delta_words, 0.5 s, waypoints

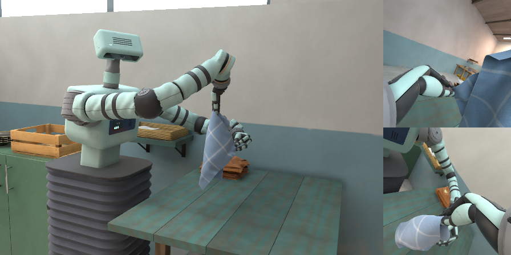R 93 155 1304, 0 100 0, 4 0 100, 0, tips 11 32 106, 18 40 105, 4 43 106. L 176 282 1307, -48 32 -82, -83 15 54, 0, tips 13 -34 106, 20 -41 105, 3 -40 106. Base. Camera 1324, 0 16 99, 100 -3 0

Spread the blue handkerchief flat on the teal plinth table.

R right 0t502515495i499494497m500496499 L right 6 up 5 away 8 tipaway 0t501485495i497508497m501504497 B500500500
